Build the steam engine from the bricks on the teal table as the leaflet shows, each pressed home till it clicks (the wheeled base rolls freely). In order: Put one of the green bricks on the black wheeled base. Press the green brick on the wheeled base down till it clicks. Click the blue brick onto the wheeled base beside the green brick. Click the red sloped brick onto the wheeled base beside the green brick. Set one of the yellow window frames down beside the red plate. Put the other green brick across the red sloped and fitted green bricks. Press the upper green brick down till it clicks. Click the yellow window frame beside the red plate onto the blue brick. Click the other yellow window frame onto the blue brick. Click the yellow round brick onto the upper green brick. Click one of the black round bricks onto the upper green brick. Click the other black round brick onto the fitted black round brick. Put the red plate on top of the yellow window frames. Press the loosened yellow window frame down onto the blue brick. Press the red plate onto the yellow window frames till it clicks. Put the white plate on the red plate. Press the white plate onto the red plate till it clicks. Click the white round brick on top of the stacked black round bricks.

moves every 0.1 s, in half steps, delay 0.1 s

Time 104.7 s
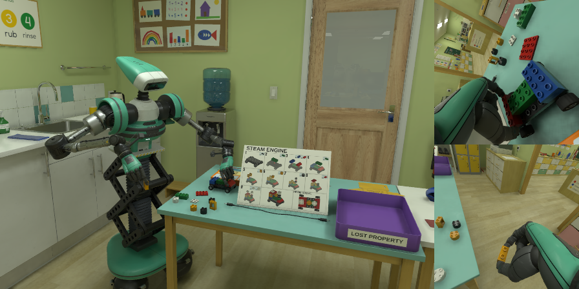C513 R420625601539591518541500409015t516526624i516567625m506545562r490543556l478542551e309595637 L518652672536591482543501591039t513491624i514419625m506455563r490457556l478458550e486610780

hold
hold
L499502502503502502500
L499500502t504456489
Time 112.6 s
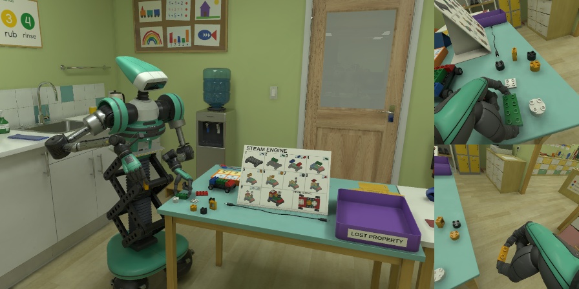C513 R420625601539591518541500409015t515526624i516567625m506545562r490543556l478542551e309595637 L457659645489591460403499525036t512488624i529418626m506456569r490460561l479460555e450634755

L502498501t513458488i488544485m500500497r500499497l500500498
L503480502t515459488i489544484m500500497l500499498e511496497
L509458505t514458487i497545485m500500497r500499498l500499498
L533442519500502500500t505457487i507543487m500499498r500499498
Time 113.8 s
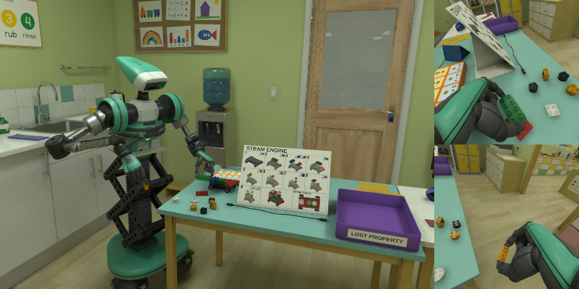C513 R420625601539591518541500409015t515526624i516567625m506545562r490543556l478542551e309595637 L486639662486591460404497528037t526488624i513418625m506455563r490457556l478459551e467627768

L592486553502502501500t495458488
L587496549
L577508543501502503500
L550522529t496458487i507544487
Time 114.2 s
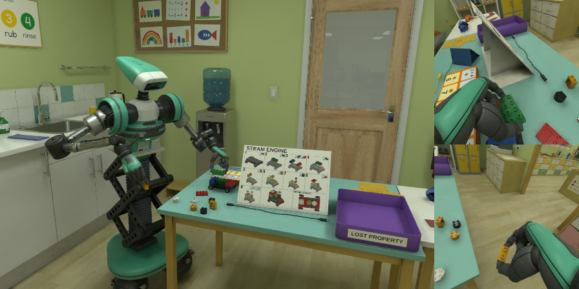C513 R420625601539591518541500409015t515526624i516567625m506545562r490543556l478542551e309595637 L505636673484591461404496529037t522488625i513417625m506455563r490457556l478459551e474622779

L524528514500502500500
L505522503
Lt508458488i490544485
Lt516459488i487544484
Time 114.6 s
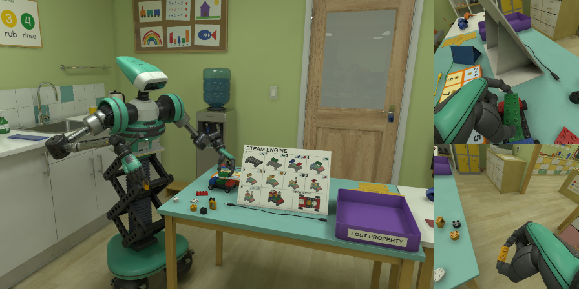C513 R420625601539591518541500409015t515526624i516567625m506545562r490543556l478542551e309595637 L512641677483590461405495530034t507486623i533419626m506455563r490457556l478459551e474621783

L499500502t519459488i489545484
L499500502500498500500t517459488i495545485
L499500502502490504500t509458487i502545486
L499502502505482507500t500458488i507543488
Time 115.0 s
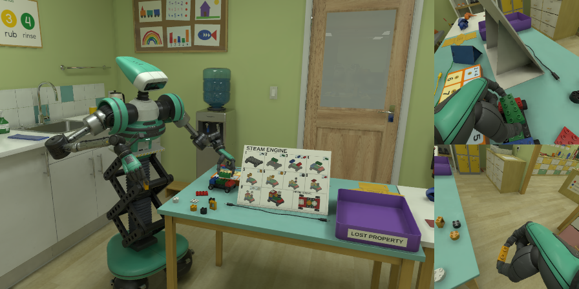C513 R420625601539591518541500409015t515526624i516567625m506545562r490543556l478542551e309595637 L512641677484591461404495529037t526488624i513417625m506455563r490457556l478459551e474621783

L499504502507478508500t495458488
L499504502507478508500
L498504503508478507500i494546485
L498504503508478507500t507458487i491546484
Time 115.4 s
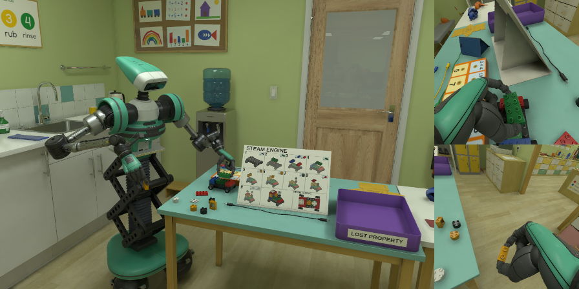C513 R420625601539591518541500409015t515526624i516567625m506545562r490543556l478542551e309595637 L512642678484591462402488514036t515487624i529417626m506455563r490457556l478459551e473623778

L499506502504486505500
L500510500t508458487i499545486
L500512500
L500512500
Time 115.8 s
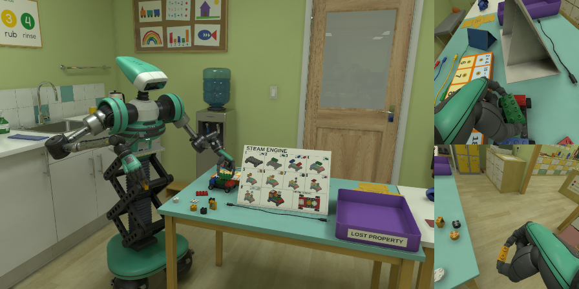C513 R420625601539591518541500409015t515526624i516567625m506545562r490543556l478542551e309595637 L512643678484592463401485505037t522488624i517416625m506455563r490457556l478459551e472623776

Lt500458488
hold
hold
Lt498458488
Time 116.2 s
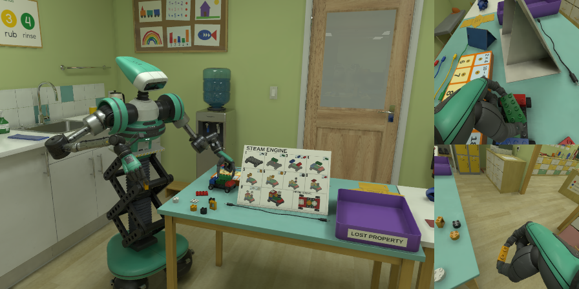C513 R420625601539591518541500409015t515526624i516567625m506545562r490543556l478542551e309595637 L512644678485592463401486505037t524488624i517417625m506455563r490457556l478459551e472624776

hold
hold
hold
L502502501504506500500
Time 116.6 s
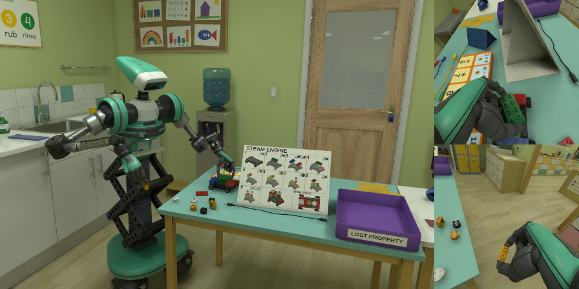C513 R420625601539591518541500409015t515526624i516567625m506545562r490543556l478542551e309595637 L512644678485592463401486505037t521488624i517416625m506455563r490457556l478459551e472624776

L505502499509514501500
L508502498512518503500
L507502495512520503500t500458488
L507502495512522503500
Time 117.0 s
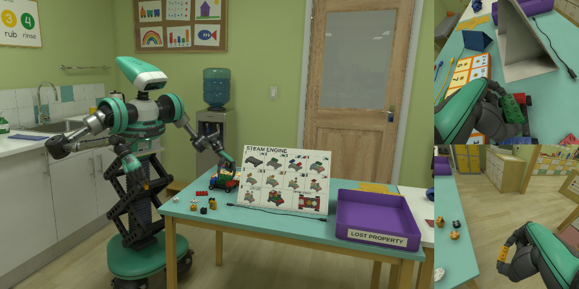C513 R420625602539591518541500409015t515526624i516567625m506545562r490543556l478542551e309595637 L513644678481594470402485514037t521488624i517416625m506455563r490457556l478459551e475622774

L506502497512524503500
L506502497513522501500
L507502495513522501500
L506502494512522503500
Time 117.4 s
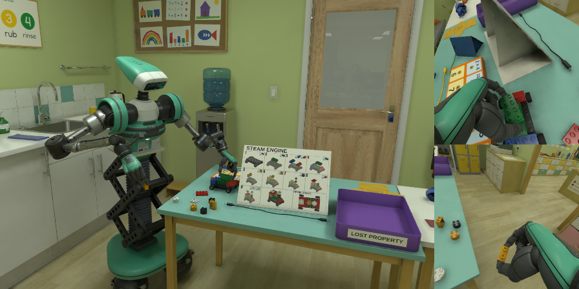C513 R420625602539591518541500409015t515526624i516567625m506545562r490543556l478542551e309595637 L514644678477596482405483527037t520488625i517416625m506455563r490457556l478459551e479619772

L506502494512522503500t500458488
L504502498511518502500
hold
L500506500
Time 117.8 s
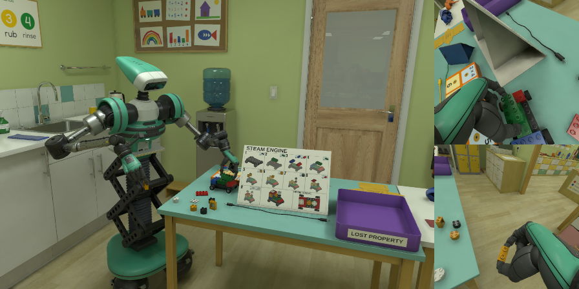C513 R420625602539591518541500409015t515526624i516567625m506545562r490543556l478542551e309595637 L515644677475596491410480538037t518488624i517416625m506455563r490457556l478459551e481617769

L498508499
L498512499
L497516501
L497518501e500498504
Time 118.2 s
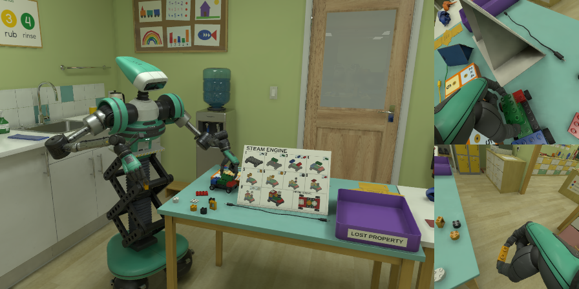C513 R420625602539591518541500409015t515526624i516567625m506545562r490543556l478542551e309595637 L515644677475596492410480538037t517488624i518416625m506455563r490457556l478459551e481617769

L497522501
L497526501
L497530501
L496532502
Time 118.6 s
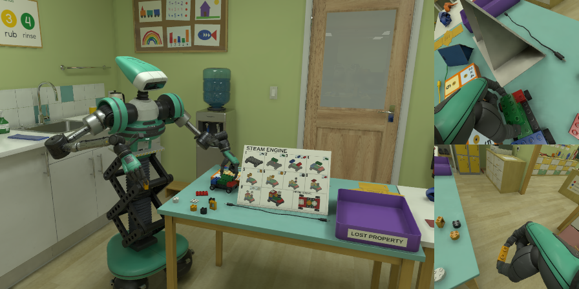C513 R420625602539591517541500409015t515526624i516567625m506545562r490543556l478542551e309595637 L516645677476597491410481538038t517489625i518418625m506455563r490457556l478459551e481616770

L496534502
L496536502
L496534502
L503502499500500500500
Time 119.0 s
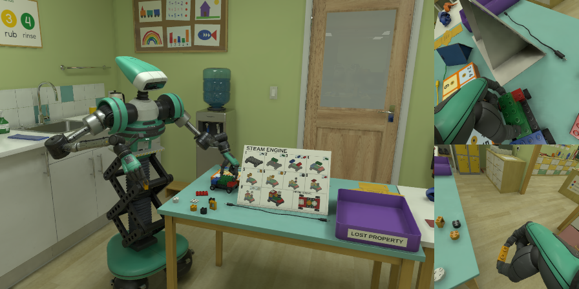C513 R420625602539591517541500409015t515526624i516567625m506545562r490543556l478542551e309595637 L516647677476597490410482539039t517490625i518418625m506455563r490457556l478459551e480617771

hold
hold
hold
hold
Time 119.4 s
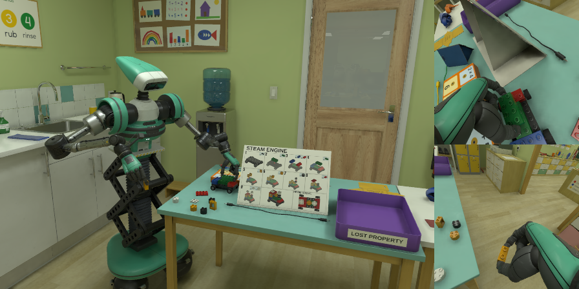C513 R421625601539591518541500409015t515526624i516567625m506545562r490543556l478542551e309595637 L517646677477597489409483539038t517490624i518417625m506455563r490457556l478459551e480617771

R500500500
hold
L500504500
L500500500
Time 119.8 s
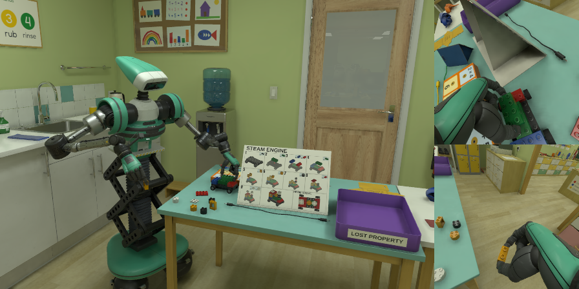C513 R420625602539591518541500409015t515526624i516567625m506545562r490543556l478542551e309595637 L516646677477597490409482539038t517490624i518418625m506455563r490457556l478459551e480617771

L497498501
hold
L500500500
hold
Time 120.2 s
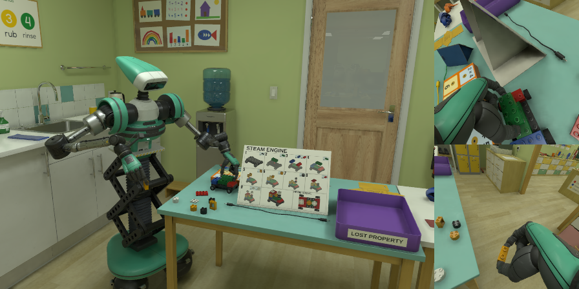C513 R420625601539591518541500409015t515526624i516567625m506545562r490543556l478542551e309595637 L516646677477597490410482539038t516490624i518417625m506455563r490457556l478459551e481617771

hold
hold
L500496500
L500492500
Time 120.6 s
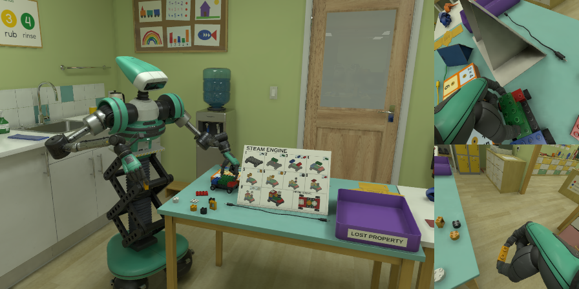C513 R420625601539591518541500409015t515526624i516567625m506545562r490543556l478542551e309595637 L516646677476597490410482539038t516490624i518417625m506455563r490457556l478459551e481617770

L502494497
L504498493500502500500
L505500491499504497500
L507500492499504497500
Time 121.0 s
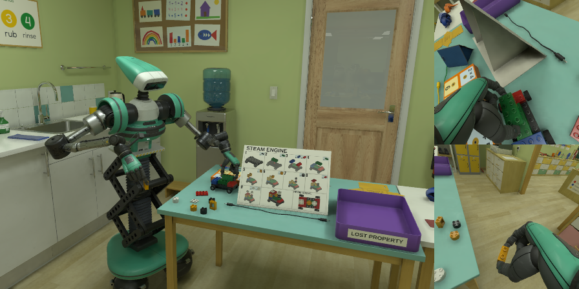C513 R420625601539591518541500409015t515526624i516567625m506545562r490543556l478542551e309595637 L517645676476597490410482539038t516490624i518417625m506455563r490457556l478459551e481616770

L507500492
L507498492498502499500
hold
hold
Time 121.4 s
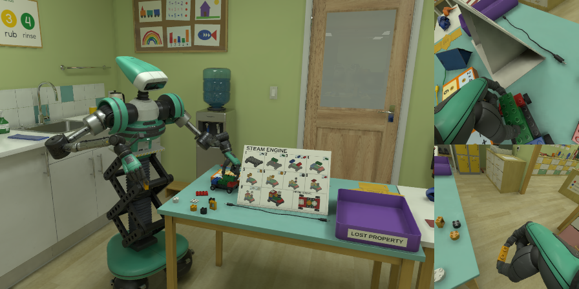C513 R420625601539591518541500409015t515526624i516567625m506545562r490543556l478542551e309595637 L518645674477597490410483541038t516490624i518417625m506455563r490457556l478459551e481616768

L500500500
Lt504456487
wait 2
L502500501
L502502501501500498500
L502504501
L500502500499498497500
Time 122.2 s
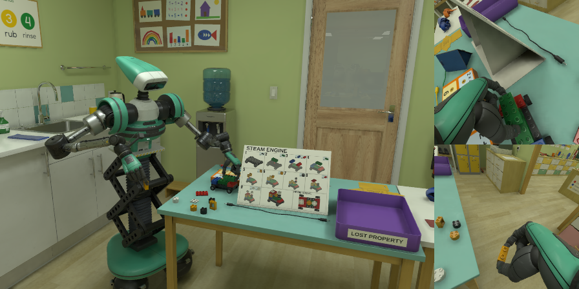C513 R420625601539591518541500409015t515526624i516567625m506545562r490543556l478542551e309595637 L518645674478597490410484541038t516489624i518417625m506455563r490457556l478459551e481616768

L500502500
L499504502500500500500
L499508502t505457488
L500510500
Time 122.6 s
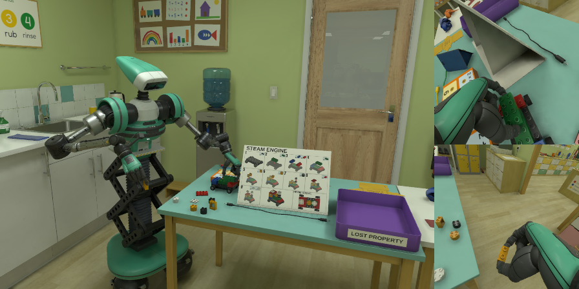C513 R420625601539591518541500409015t515526624i516567625m506545562r490543556l478542551e309595637 L518646674479597490410485541038t516489624i518417625m506455563r490457556l478459551e481616768

L500512500
L500516500
L499522502
L497526501
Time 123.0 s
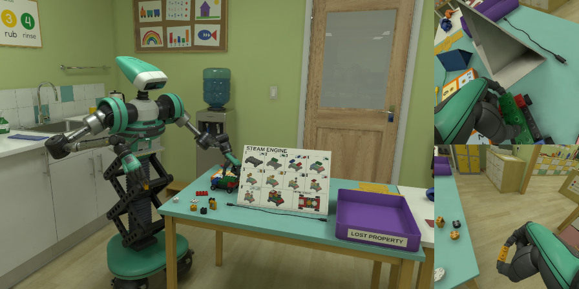C513 R420625602539591517541500409015t515526624i516567625m506545562r490543556l478542551e309595637 L519647674479597489410486541038t517489624i518417625m506455563r490457556l478459551e481617769

L496530502
L503502499500500500500t501456487i502543487
hold
hold
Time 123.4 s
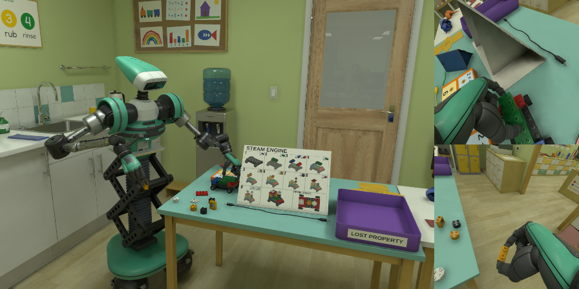C513 R420625602539591518541500409015t515526624i516567625m506545562r490543556l478542551e309595637 L519646674480597489410486541038t517489624i514417625m506455563r490457556l478459551e481617769

hold
hold
hold
hold
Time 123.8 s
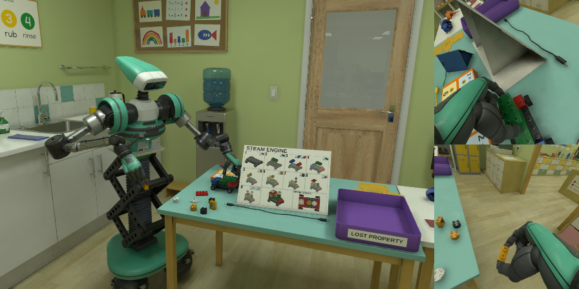C513 R420625602539591518541500409015t515526624i516567625m506545562r490543556l478542551e309595637 L519647674480597488410486541038t517489624i513417624m506455563r490457556l478459551e481617769

L500502500
L500500500
Lt500456487i507544487
hold
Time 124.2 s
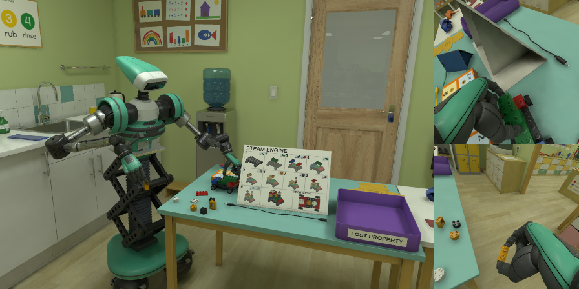C513 R420625601539591518541500409015t515526624i516567625m506545562r490543556l478542551e309595637 L519646674480597489410486541038t517489624i513417624m506455563r490457556l478459551e481617769

L499500502
hold
hold
L500500500
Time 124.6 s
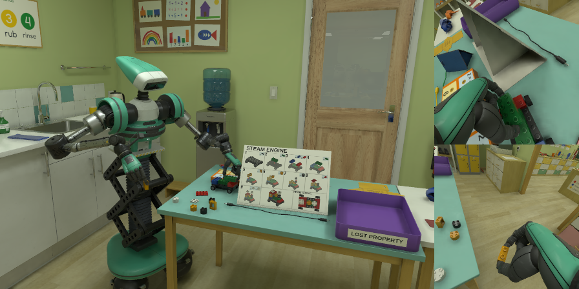C513 R420625601539591518541500409015t515526624i516567625m506545562r490543556l478542551e309595637 L519646674480597489410486541038t515489624i513417624m506455563r490457556l478459551e481617769

L500498500
L500492500t501457488
L498490499500502500500
L495492497501510498500
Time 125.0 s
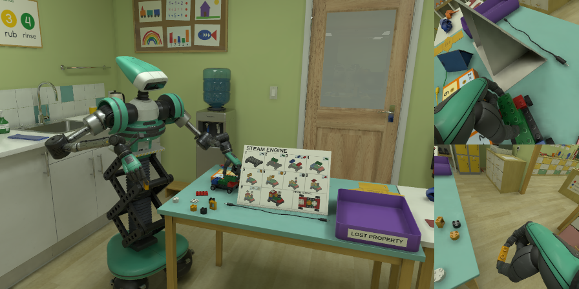C513 R420625601539591518541500409015t515526624i516567625m506545562r490543556l478542551e309595637 L519646674480597489410486541038t514489624i513417624m506455563r490457556l478459551e481617769

L491496495502514497500
L496498495501510498500
hold
hold
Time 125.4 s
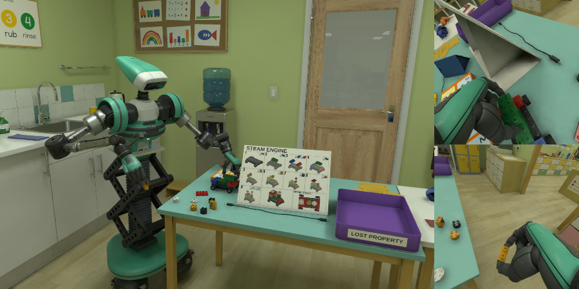C513 R420625601539591518541500409015t515526624i516567625m506545562r490543556l478542551e309595637 L518645673480598491413486547038t513489624i514417625m506455563r490457556l478459551e482616769

hold
L499500502497498501500
L497502501492492502500
L499504502488488505500
hold
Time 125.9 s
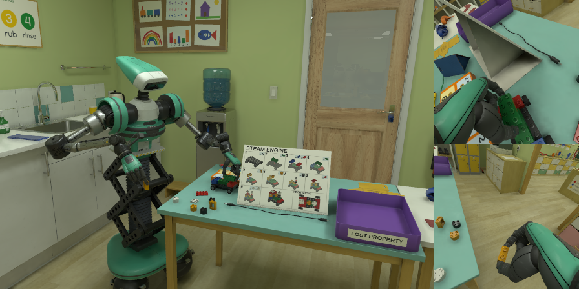C513 R420625601539591518541500409015t515526624i516567625m506545562r490543556l478542551e309595637 L518645673479597487411487545038t513489624i514417625m506455563r490457556l478459551e480617770

hold
L500502500
L500506500
L500510500
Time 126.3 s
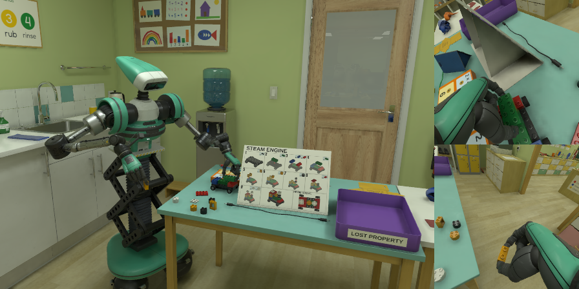C513 R420625601539591518541500409015t515526624i516567625m506545562r490543556l478542551e309595637 L518646673479596484411487543038t513489624i514417625m506455563r490457556l478459551e480617770

L499512502
L499512502
L499516502
L499520502
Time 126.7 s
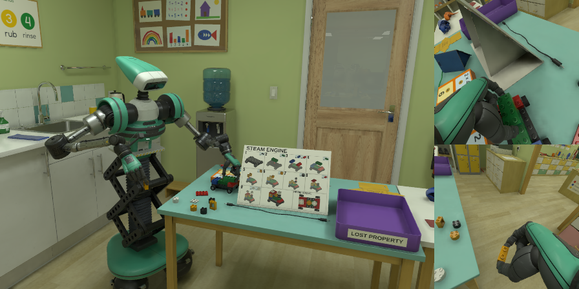C513 R420625602539591518541500409015t515526624i516567625m506545562r490543556l478542551e309595637 L518647673479596484411488543038t513489624i514417625m506455563r490457556l478459551e480618771

L499524502
L499528502
L503502499500500500500t505456488i506543488
L500502500
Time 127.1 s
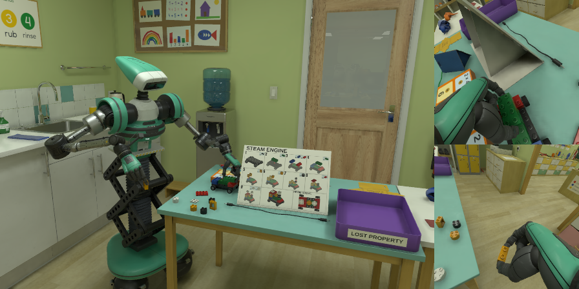C513 R420625602539591517541500409015t515526624i516567625m506545562r490543556l478542551e309595637 L518647673479596483411488543038t513489624i514417625m506455563r490457556l478459551e479618771

L500502500500500500500
L497502501
hold
hold
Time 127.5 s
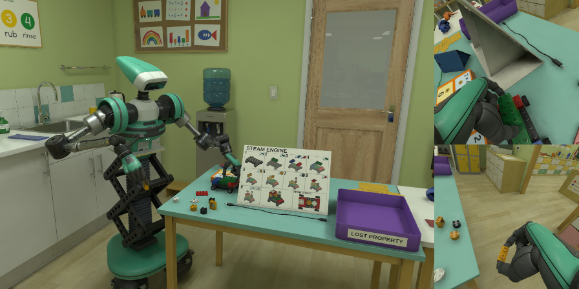C513 R420625601539591518541500409015t515526624i516567625m506545562r490543556l478542551e309595637 L519647673479596484411488543038t514489624i514417625m506455563r490457556l478459551e480618771

hold
L497502501502500501500t504461491i505540490
Lt502481498i502519498
L497500501t499500500i500499500
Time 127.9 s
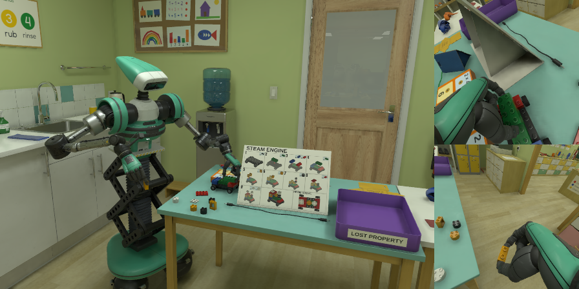C513 R420625602539591518541500409015t515526624i516567625m506545562r490543556l478542551e309595637 L518647673479596484411487543038t514489624i514417625m506455563r490457556l478459551e479618771

L498498499t500501500
Li500498500
L500496500t500501500i500498500
L500496500t500503500i500497500
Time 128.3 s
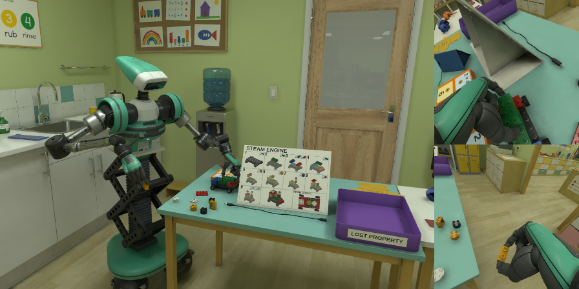C513 R420625601539591518541500409015t515526624i516567625m506545562r490543556l478542551e309595637 L518647673478596484411487543042t513492624i514414625m506455563r490457556l478459551e479618771

L500494500501500498500t501509499i500492500m500501505r500501504l500500503
L498486499505500491500t502508500m500502507r500501503l500501503
L498476499511502485500t501504500i501497500m500501507r500502506l501502506
L497470498515502483500t501500500i501501500m500500506r500501504
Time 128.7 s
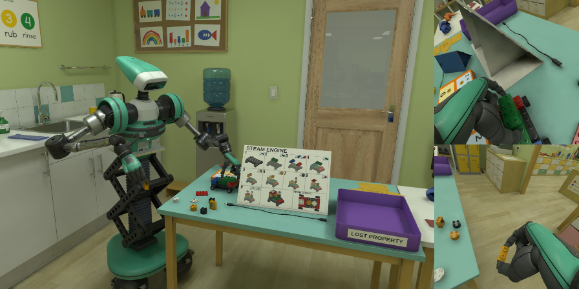C513 R420625601539591518541500409015t515526624i516567625m506545562r490543556l478542551e309595637 L518645673482597487410489543053t515500624i514406625m506457569r490458559l478459554e480617769

L499472495515502483500t500498500l500500503
L511482490512502484500r500500502l500500502
L523494488511500485500m500500501r500500502l500500502
L528500484510500487500r500500502
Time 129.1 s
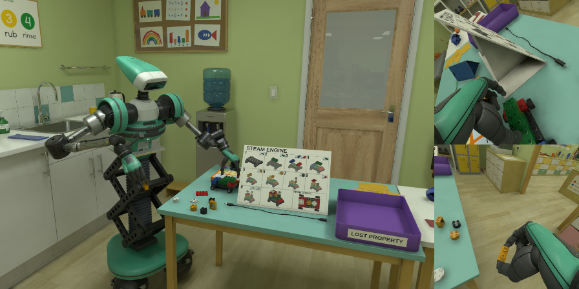C513 R420625601539591518541500409015t515526624i516567625m506545562r490543556l478542551e309595637 L519640672492600495410495544052t515499624i515408625m506457573r490459563l478460558e482615766

L528500484509502489500r500500502
L518500489507502492500
hold
hold
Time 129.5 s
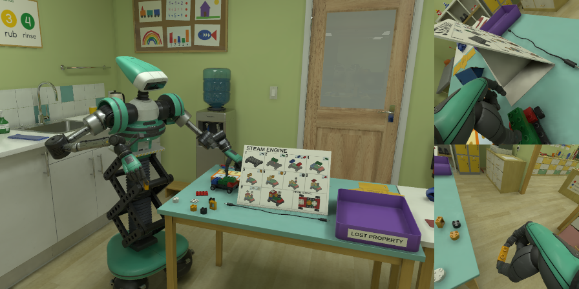C513 R420625601539591518541500409015t515526624i516567625m506545562r490543556l478542551e309595637 L525640670500600502410499544051t515499624i515408625m506457574r490459565l478461559e484613761

L500498500
L500498500
L500496500498500499500
L501496503
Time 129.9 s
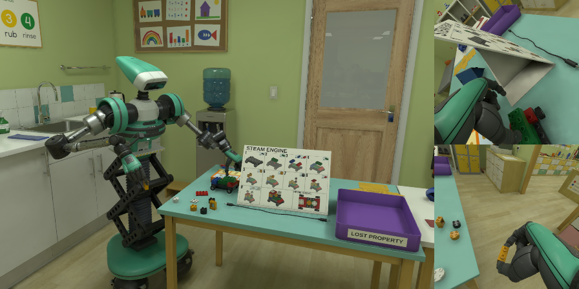C513 R420625601539591518541500409015t515526624i516567625m506545562r490543556l478542551e309595637 L525640670500600502410500544051t515499624i515408625m506457574r490459566l478461559e484613761

L501502503497500501500
L499508502
L500510500
L500512500
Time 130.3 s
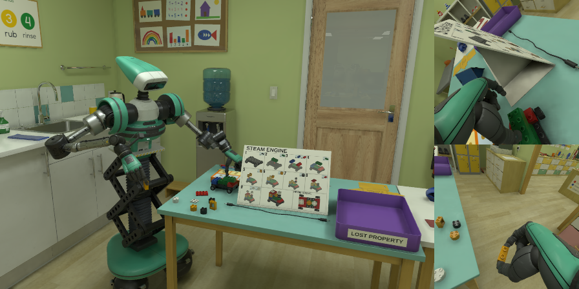C513 R420625601539591518541500409015t515526624i516567625m506545562r490543556l478542551e309595637 L525641670500600500410500544051t515499624i515408625m506457574r490459566l478461559e484614762

L499512502
L499512502
L499514502
L500518500t500498501
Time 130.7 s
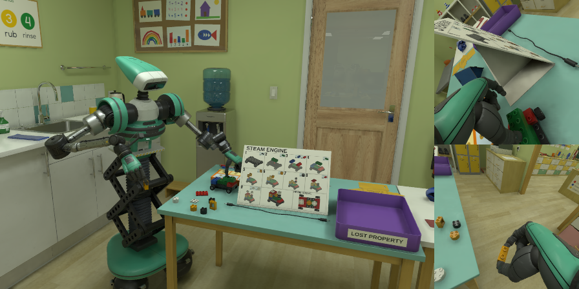C513 R420625602539591518541500409015t515526624i516567625m506545562r490543556l478542551e309595637 L525642670500600500410500544053t515500624i515408625m506457574r490459566l478461559e483614762

L500522500
L499524502
L499528502t501495501
L501532503t501493501
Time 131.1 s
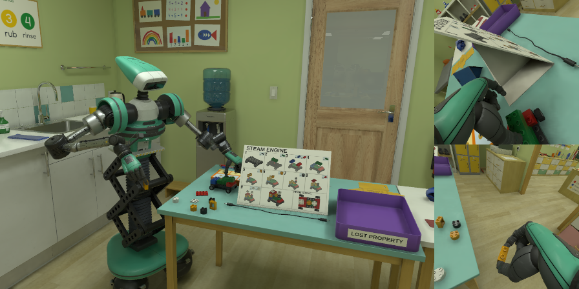C513 R420625602539591517541500409015t515526624i516567625m506545562r490543556l478542551e309595637 L524643670499600500410499544056t514503624i515408625m506457574r490459566l478461559e483614762

L501536503t502491502
L500538504t502489502
L503502499501500498500t502488502
L504500500500500496500t503484502
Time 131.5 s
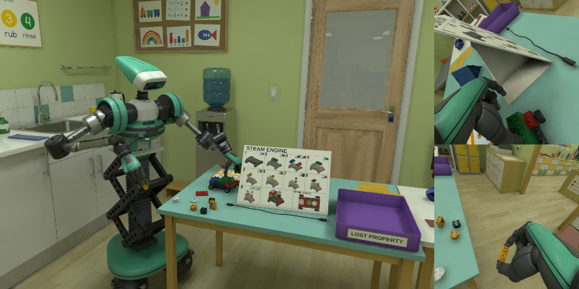C513 R420625602539591517541500409015t515526624i516567625m506545562r490543556l478542551e309595637 L524643670497600501410497544059t514506624i515408625m506457574r490459566l478461559e483614761

L505502499t502488501
hold
Lt501496500
L499508502t501499500
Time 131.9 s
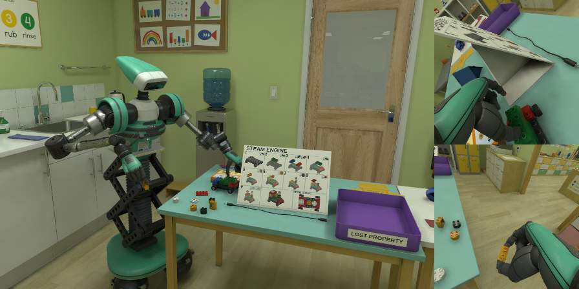C513 R420625602539591518541500409015t515526624i516567625m506545562r490543556l478542551e309595637 L525642670498600501410498544045t515492625i515408625m506457574r490459566l478461559e483614761

L499506502499500497500t501501500
L499498502500500496500t501502500
L499488502t501502500
R500500500 L502478501t500503499
